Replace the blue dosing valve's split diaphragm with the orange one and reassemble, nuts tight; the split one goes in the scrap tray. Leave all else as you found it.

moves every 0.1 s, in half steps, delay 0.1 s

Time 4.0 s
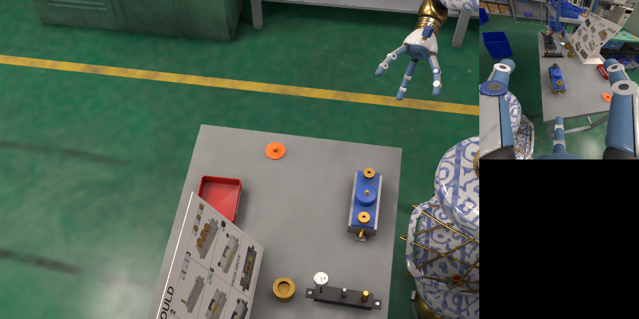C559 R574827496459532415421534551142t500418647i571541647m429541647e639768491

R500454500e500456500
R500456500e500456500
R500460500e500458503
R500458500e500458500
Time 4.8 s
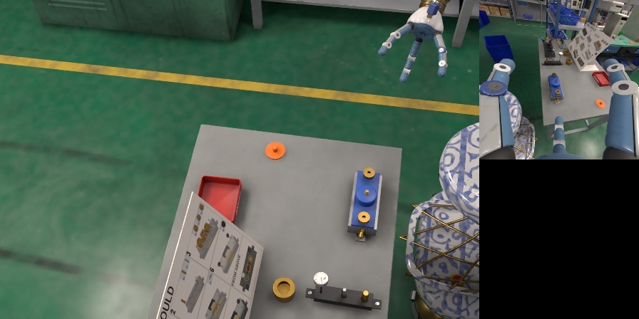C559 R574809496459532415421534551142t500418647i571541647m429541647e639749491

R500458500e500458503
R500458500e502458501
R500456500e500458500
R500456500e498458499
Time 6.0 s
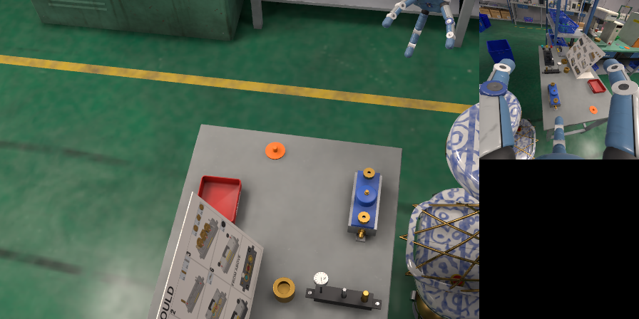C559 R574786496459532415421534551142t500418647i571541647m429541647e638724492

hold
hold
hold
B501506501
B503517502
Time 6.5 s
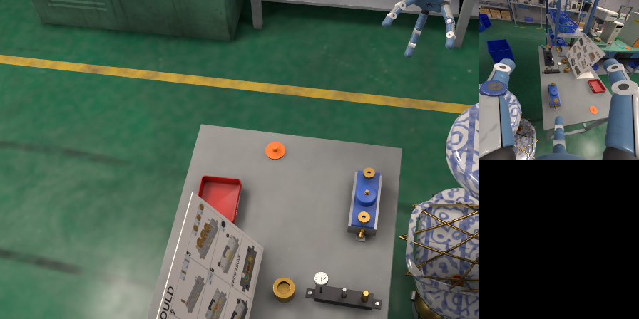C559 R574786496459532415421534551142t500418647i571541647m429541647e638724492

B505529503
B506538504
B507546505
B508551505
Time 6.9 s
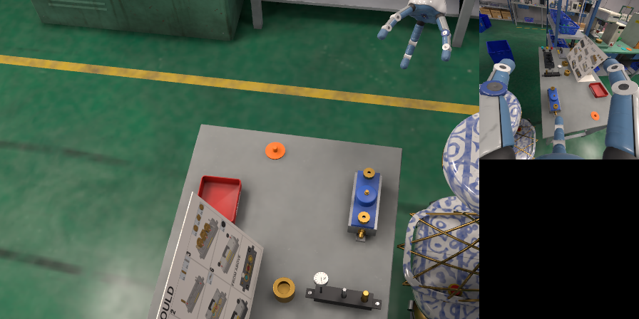C559 R570786486460532414420534550142t500418647i571541647m429541647e634724482

B509554505
B509554505
B508550505
B507543505
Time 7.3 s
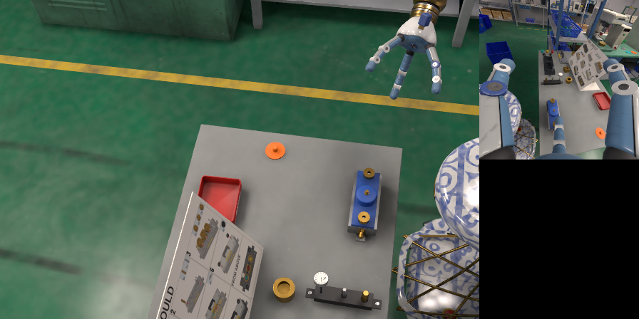C559 R561786463461532414420534549142t500418647i571541647m429541647e625724461

B506534504
B504524503
B502512501
hold
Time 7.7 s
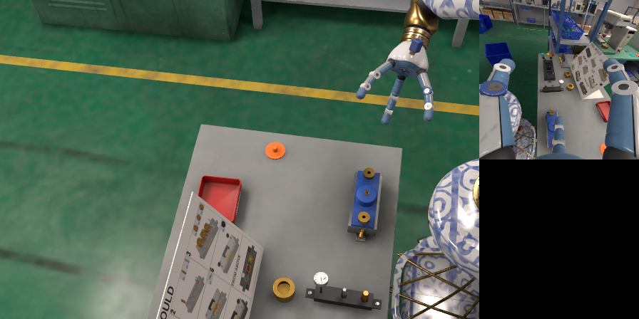C559 R555786448462532413419534548142t500418647i571541647m429541647e620724446

hold
hold
hold
hold
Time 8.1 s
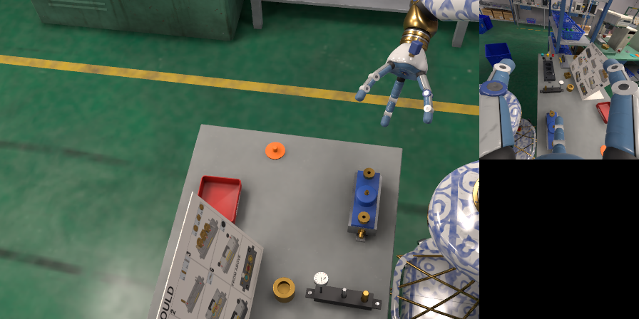C559 R555786447462532413419534548142t500418647i571541647m429541647e619724445

hold
hold
hold
R500504497500500497500
R499518492503500487500
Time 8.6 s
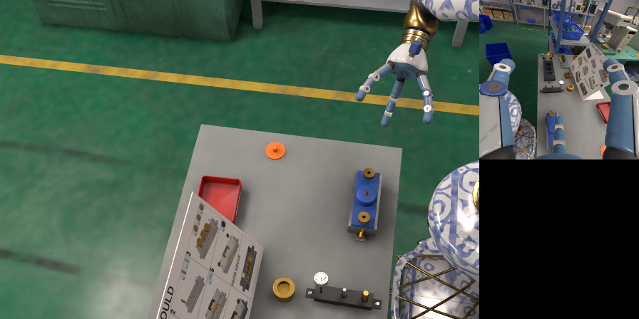C559 R555786448462532413419534548142t500418647i571541647m429541647e619724445

R497540482508500475500
R496562473514500462500
R502582467520502449500
R509598465529504441500e481496476
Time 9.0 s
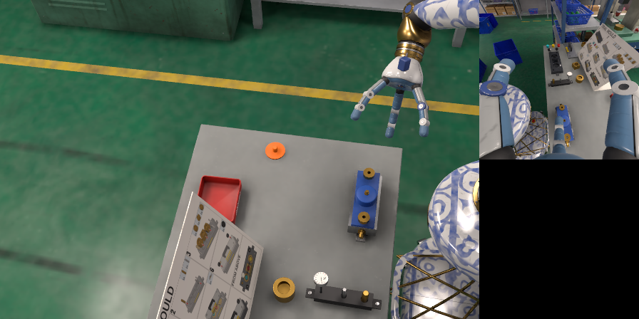C559 R555796443471545416428548551142t500418647i571541647m429541647e618723445

R514606468540506437500e479496469
R518610476549510439500e482496466
R520608488557514446500e486496464
R518600497562514458500e491496464
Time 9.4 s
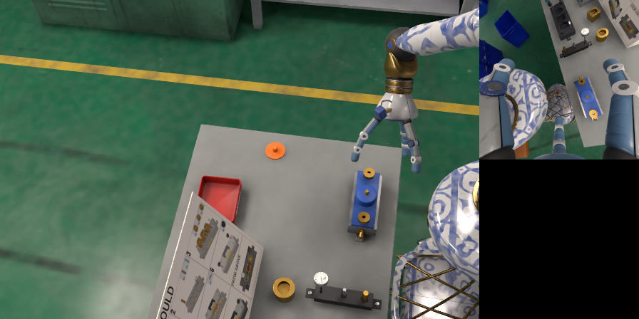C559 R558820438493575434456557570142t500418647i571541647m429541647e614723440

R509586505566514472500e496496462
R497570510564514486500e500496463
R484552507558512500500e504496467
R475538502549510510500e508496470
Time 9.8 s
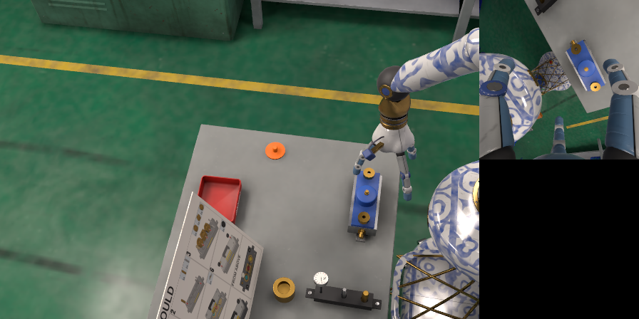C559 R559839440503596473473527593142t500418647i571541647m429541647e611722434

R470526495540508518500e509496474
R468516488529506522500e510496479
R469508487520504520500e509498484
R475504486513502516500
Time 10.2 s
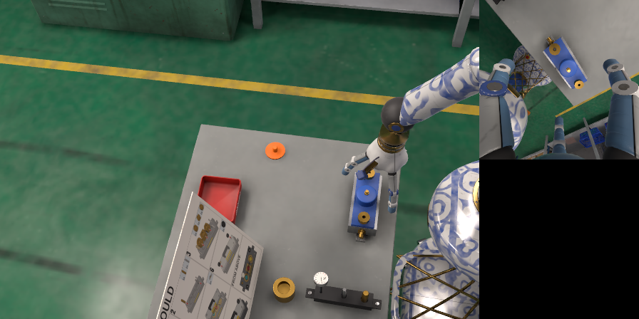C559 R552844439491600498477500597142t500418647i571541647m429541647e612722429

R485500490507500511500
R494498495
R498500499500500503500
hold
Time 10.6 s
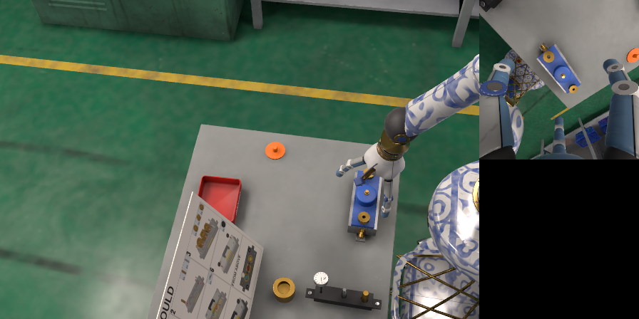C559 R549844437484599503478494597142t500418647i571541647m429541647e613722427

hold
R500504506497522497500t500501500i499500500m501500500
R501510511493546496500t500507500i494497500m506497500
R500520521491568495500t500512500i490494500m510494500
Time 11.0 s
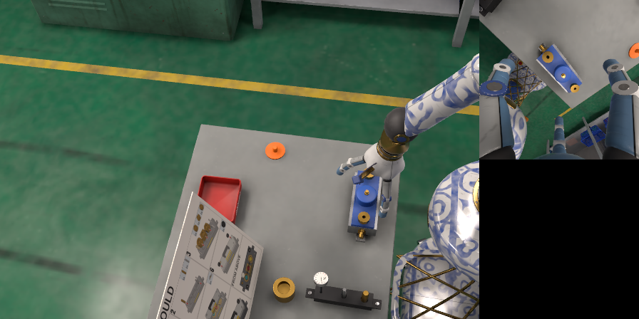C559 R549845438485599503488496599142t500419647i570541647m430541647e612722427

R502526528491582495500t500511500i491494500m510494500
R502528531491588495500t500509500i491495500m509494500
R502528531493590496500t500506500i491495500m509495500
R502530531493590496500t500505500i491495500m509495500
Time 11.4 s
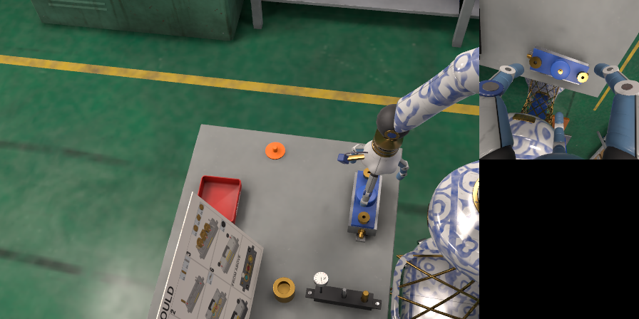C559 R550851444490600502546503589118t500433647i558533647m442533647e605724429

R501530530494588498500t500505500i491495500m509495500
R502528531495588496500t500507500i491495500m509495500
R502528531495590496500t500508500i491494500m510494500
R501530533495590496500t500508500i491494500m510494500
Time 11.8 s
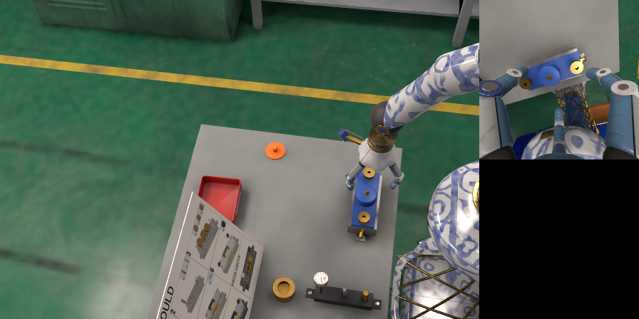C559 R550857450495600502591504541096t500440647i547527647m453527647e596727431

R501530533497586495500t500508500i490494500m510494500
R502528531497574495500t500508500i490494500m510494500
R502528528498558496500t500508500i489494500m511494500
R502522523500532497500t500509500i489494500m511494500
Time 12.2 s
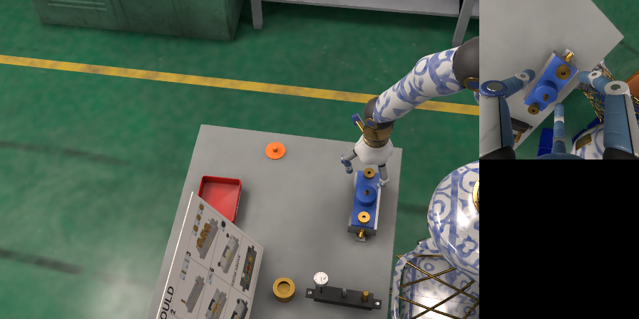C559 R551863457499600500599501483071t500450647i536520647m465520647e587731432

R501514514501510498500t500512500i495497500m505497500
R501506508t500512500i495497500m504498500
R500502503500500500500t500512500
Rt500510497i484491494m515491494
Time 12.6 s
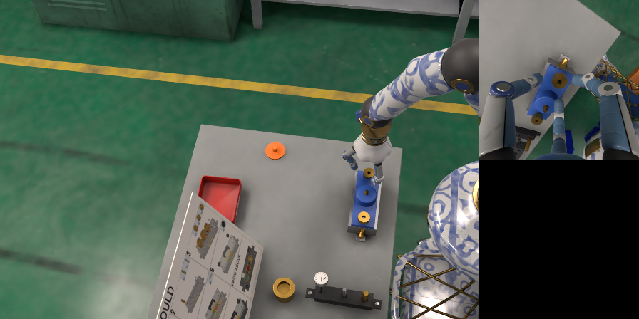C559 R551866460500600500597500474050t500464647i527516647m473516647e583734433

R500500500t500502500i499500500m501499500
Rt500501500
hold
hold
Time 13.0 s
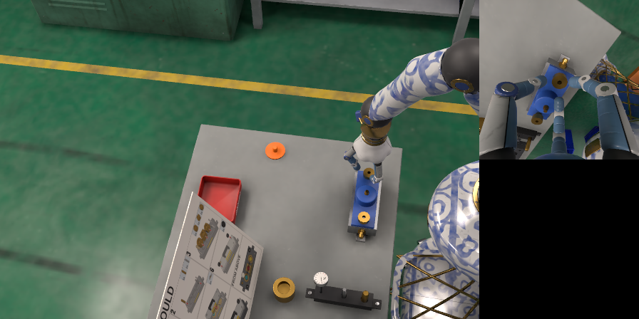C559 R551866460500600500597500474041t500470646i524514647m476514647e583734434

R500508500m499501500
R500516500
R500520500
R501520498
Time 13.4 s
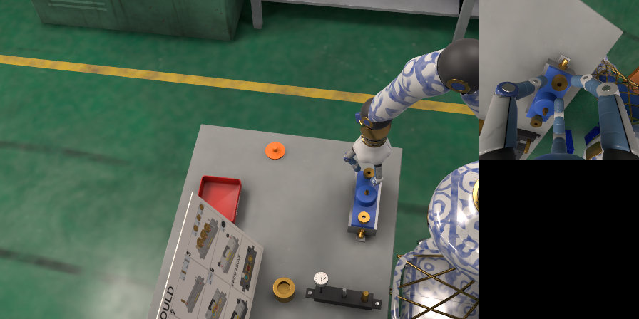C559 R551868460500600500597500474043t500470646i525515647m475515647e581735434

R501518498
R500514500
R500508500
R500504500
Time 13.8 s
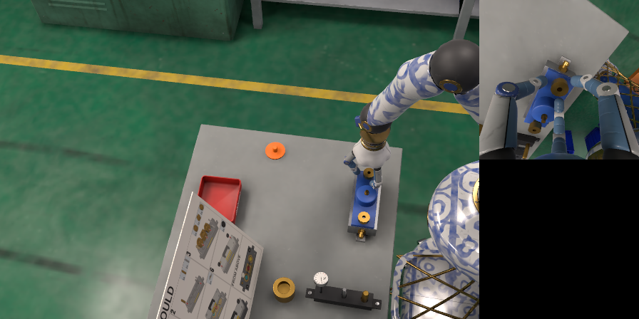C559 R551872460500600500597500474043t500470646i526515647m475515647e578737436

R500502500
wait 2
Rt500502500i497498500m502498500
Rt500505500i495497500m504497500
Rm504497500
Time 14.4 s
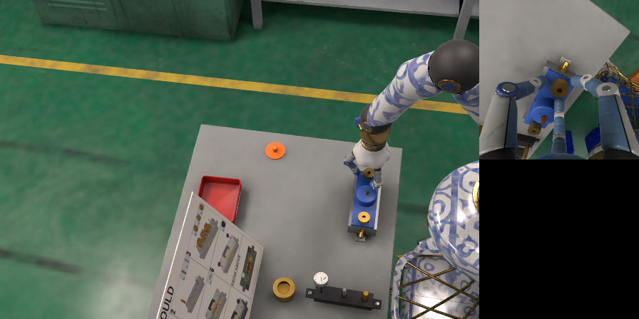C559 R551873460500600500597500474043t500471646i525515647m475515647e578737436

Rt500505500i495497500m505497500
Rt500505500i495497500m505497500
Rt500505500i495497500m505497500
Rt500505500i499499499m505497500
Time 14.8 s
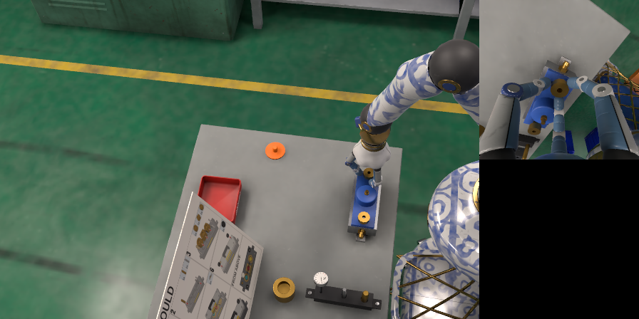C559 R551873460500600500597500474030t500477646i520512647m481511647e578737436

Rt500499500m505497500
Rt500502499i496497498m502499499
Rt500507497i488493495m508495495
Rt500513495i482490492m513493492
hold
R500500500500496500500m513493493
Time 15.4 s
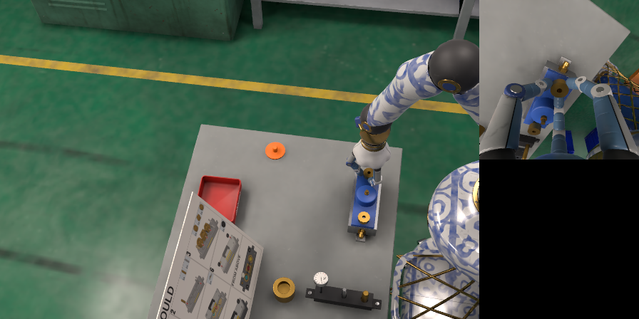C559 R551873460500600500597500474024t500480646i518510647m485509646e578737436

R500500500500478500500
R500498500500454500500t500512495i483490492m514492493
R500500500499426502500
R500500500497404500500t500510495i487488492m514496493
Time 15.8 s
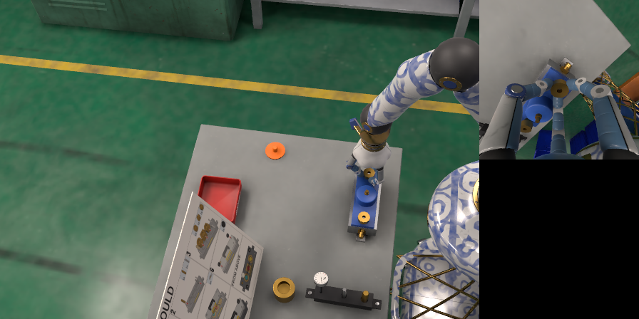C559 R551873460500600500600500498023t500481646i517513647m484506646e578737437

R500498500498394499500i488485492m516498493
R498498499500392500500t500509496i490483493m517501494
R498500499499392502500t500510496i490482492m518501493
R498500499497396500500t500511495i487481490m520499491e517498536
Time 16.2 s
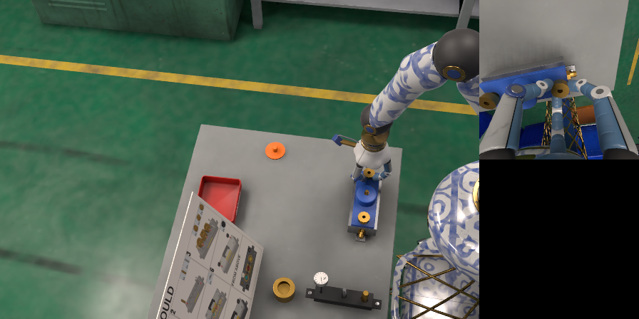C559 R551873460500600501574499567022t500481646i516514647m483506646e581736442

R497500500497412500500t500512494i484480488m521497489
R497500500499434502500t500513494m521495489
R496500499499462502500m521496489
Ri483481488
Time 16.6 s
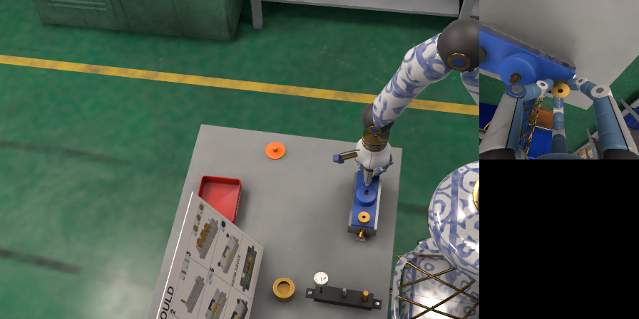C559 R551873460500600501525499597022t500482646i517513647m485507646e583736448

hold
hold
R496500499500480500500t500511495i485481490m520498491
R497500500500454500500t500510496i487482491m518499492
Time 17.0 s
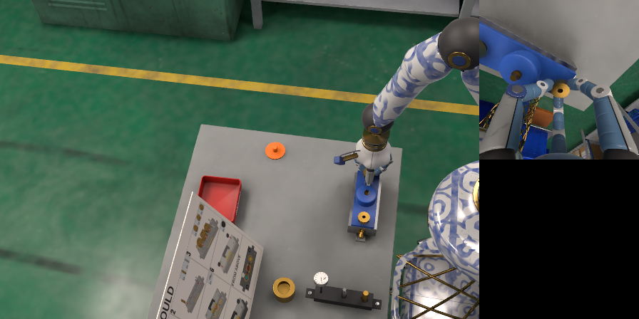C559 R551873460500600500521500598022t500482646i517512647m485507646e584736448

R497500500497424500500t500509496i488482492m517500493
R497500500497404500500t500508496i488484492m516501494
R497500500497394500500i488484492m515500494
R497500500497390500500i488485492m514500494
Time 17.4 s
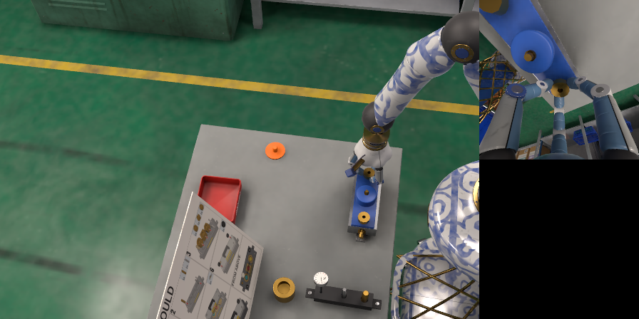C559 R552872461500600500463500593023t500481646i519511647m486509646e586736452

R496500499497390500500t500508497i489486493m513500495
R496500499500390500500e514508536
R497500497500390500500
R497500497497390500500m512500495
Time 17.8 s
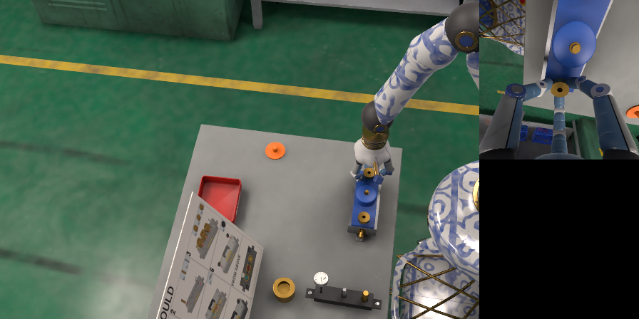C559 R551872461500600501407500537023t500480646i519510647m486509646e589738459

R498502496497390500500
R498502496498390499500i488488493m511500495
R500500494498390499500m510500496
R500502494498392499500
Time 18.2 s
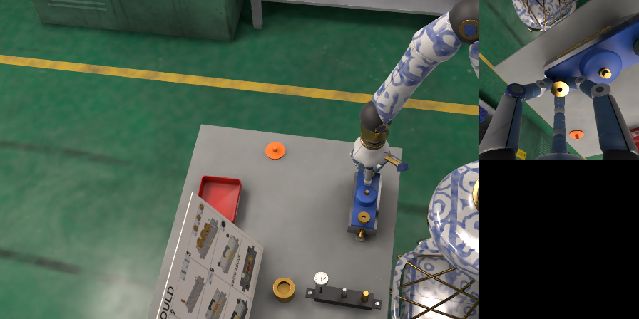C559 R550872461500600500409500459023t500480647i519510647m486509646e592740466

R501502496500392500500
R502502494499390502500e519518537
R502502494497390500500
R503502497498390499500
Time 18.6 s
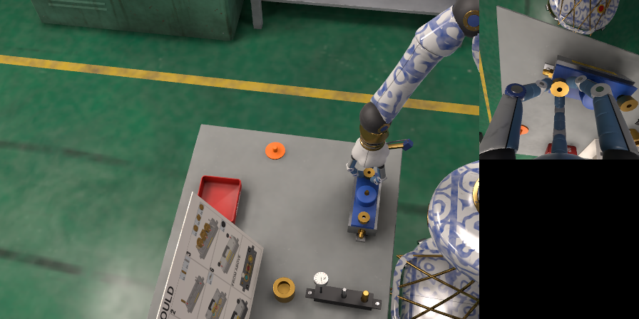C559 R550872461500600500466500406023t500480647i520510647m487509646e596743473

R503502497500390500500
R503502497500390500500i487489493m508499496e519524537
R504502498500392500500
R503502500498392499500
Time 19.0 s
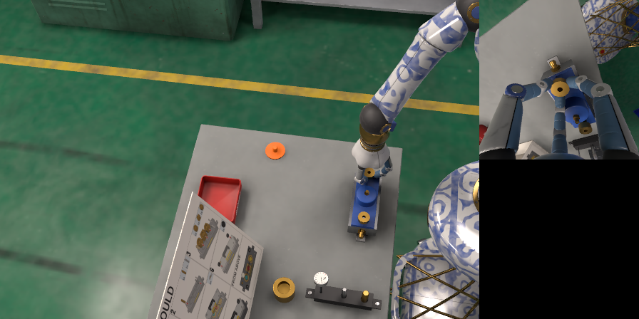C559 R550872460500600500545500411023t500480646i520510647m487510646e599747480

R503502500498390499500
R503502500499390502500e518528531
R503502500499390502500
R500502500500394500500i487488493m508498497
